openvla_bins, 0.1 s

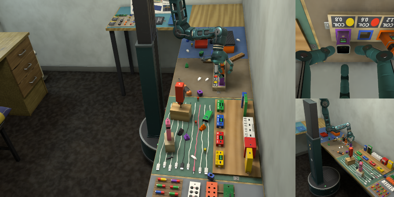R 453 -154 1826, 36 76 54, 61 -63 48, 46, tips 0 -32 152, 28 16 152, -26 15 152. Base. Camera 1148, -10 -79 -61

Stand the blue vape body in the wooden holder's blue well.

127 116 136 118 110 120 81 128 128 128 128 128 128 128 128 128 128 128 128
